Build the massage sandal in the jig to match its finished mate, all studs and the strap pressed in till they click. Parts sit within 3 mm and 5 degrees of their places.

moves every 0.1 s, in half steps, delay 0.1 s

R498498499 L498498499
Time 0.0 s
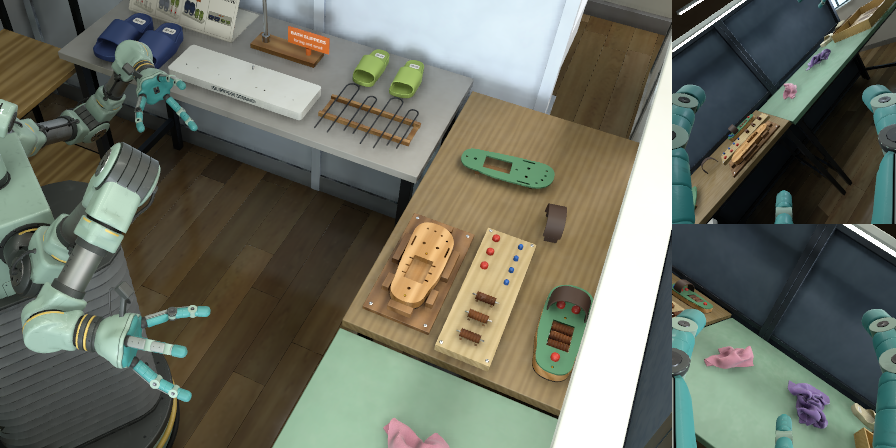C547 R446759415599507486486501401142t500418647i571541647m429541647e413722478 L404788598554507416416512447142t500582647i571459647m429459647e330839646

R498494499 L498494499
R498484499e504488505 L498482499e501484498
R496466500e504472505 L498466499e500468500
R496448500e504456505 L497448501e502450501
R496434500e506450509 L496434500e503440502
R496432500e506448509 L496432500e506438502
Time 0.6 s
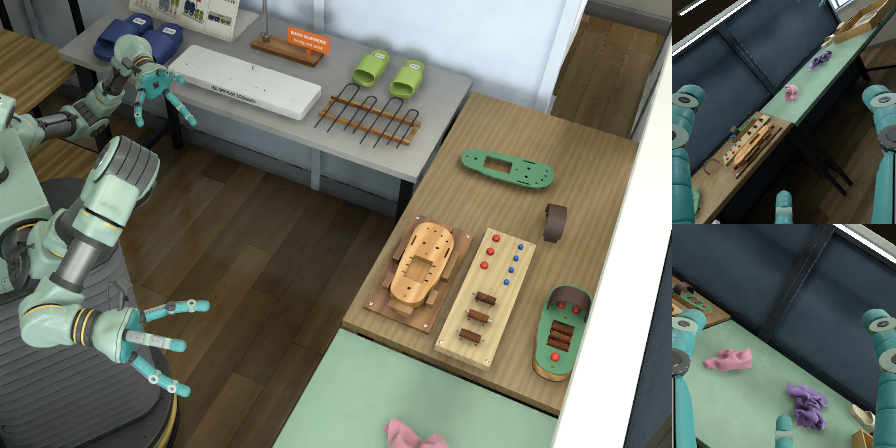C547 R445752415599507486486501401142t500418647i571541647m429541647e413716479 L404781598554507416416512447142t500582647i571459647m429459647e331833646

R498436499e506448509 L498436499e504440500
R498442499e506448506 L498442499e503444499
R498442499e506450506 L498442499e502444501
R498444499e504450505 L498444499e500446500
R497446501e505450503 L498446499e500448500
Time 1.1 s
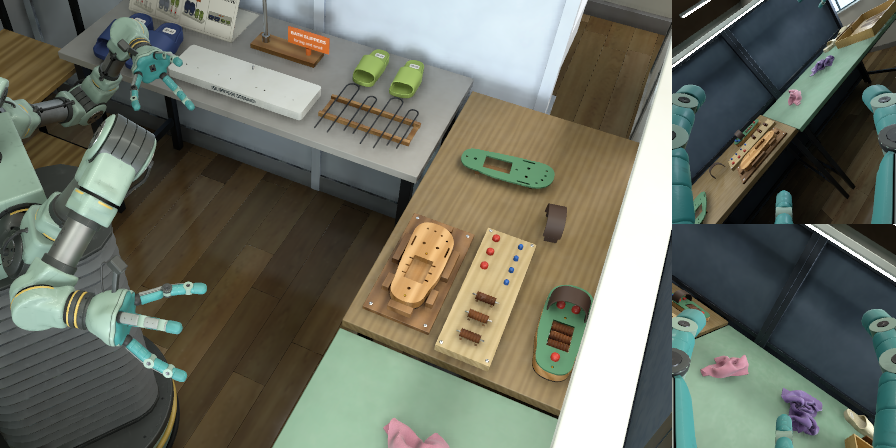C547 R446740415599507486486501401142t500418647i571541647m429541647e413705479 L404769598554507416416512447142t500582647i571459647m429459647e331821646

R497446501e505448503 L498446499e501448498
R496444500e505448503 L497444501e501446498
R497448498e504448500 L496448500e499448497
R497460498e505452496 L496460500e495458497
L497476498
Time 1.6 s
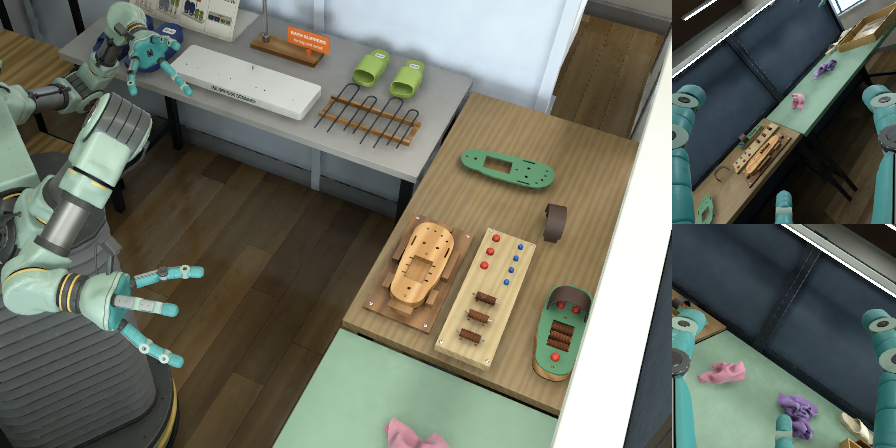C547 R446729415599507486486500401142t500418647i571541647m429541647e413694479 L404758599554507416416512447142t500582647i571459647m429459647e331811646

hold
hold
hold
hold
hold
